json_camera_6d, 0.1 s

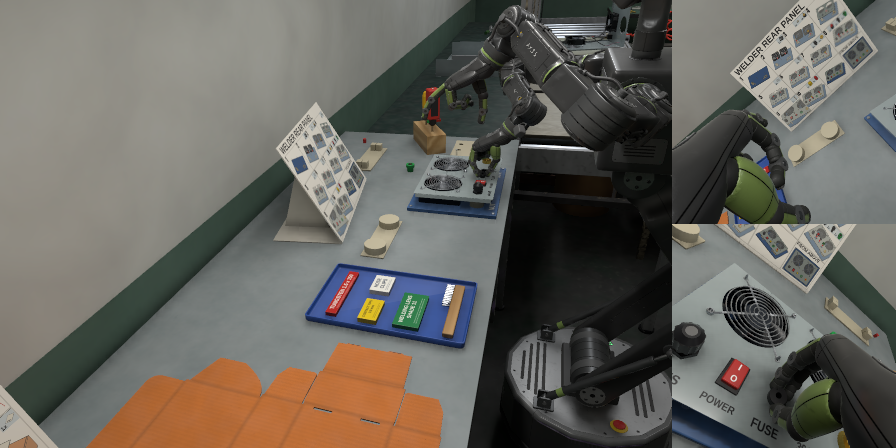R 437 -154 1551, 1 87 50, -93 -17 32, 7, tips 13 34 123, 24 57 125, 6 55 124, -10 43 56, -22 42 51. L 288 -243 1183, 8 88 47, 93 11 -36, 61, tips 14 -6 125, 19 -31 88, 4 -132 119, -9 -33 67, -19 -34 62. Base. Camera 690, -7 -88 -47
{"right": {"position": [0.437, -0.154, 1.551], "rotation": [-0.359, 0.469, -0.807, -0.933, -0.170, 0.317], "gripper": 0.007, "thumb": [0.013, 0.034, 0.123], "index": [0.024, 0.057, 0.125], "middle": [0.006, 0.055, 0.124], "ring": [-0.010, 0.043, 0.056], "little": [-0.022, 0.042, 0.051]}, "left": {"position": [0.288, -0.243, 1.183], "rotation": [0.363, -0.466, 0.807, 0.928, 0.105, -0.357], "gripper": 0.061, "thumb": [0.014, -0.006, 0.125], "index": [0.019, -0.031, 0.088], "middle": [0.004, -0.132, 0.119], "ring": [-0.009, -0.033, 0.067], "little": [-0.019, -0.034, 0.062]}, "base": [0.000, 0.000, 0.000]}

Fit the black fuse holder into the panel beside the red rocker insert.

{"right": {"position": [0.437, -0.154, 1.551], "rotation": [-0.359, 0.469, -0.807, -0.933, -0.171, 0.316], "gripper": 0.009, "thumb": [0.014, 0.033, 0.123], "index": [0.023, 0.059, 0.125], "middle": [0.006, 0.058, 0.124], "ring": [-0.010, 0.043, 0.056], "little": [-0.021, 0.041, 0.052]}, "left": {"position": [0.288, -0.243, 1.183], "rotation": [0.362, -0.467, 0.807, 0.928, 0.106, -0.356], "gripper": 0.061, "thumb": [0.014, -0.005, 0.125], "index": [0.019, -0.031, 0.088], "middle": [0.004, -0.132, 0.119], "ring": [-0.010, -0.033, 0.067], "little": [-0.018, -0.034, 0.062]}, "base": [0.000, 0.000, 0.000]}
